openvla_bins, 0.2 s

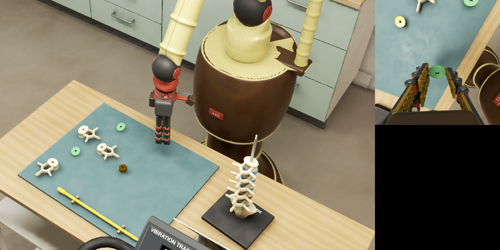R -76 27 1799, -5 69 72, 12 -71 69, 37. Base. Camera 1417, 5 -70 -72

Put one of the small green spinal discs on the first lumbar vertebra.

146 119 97 129 115 115 62 128 128 128
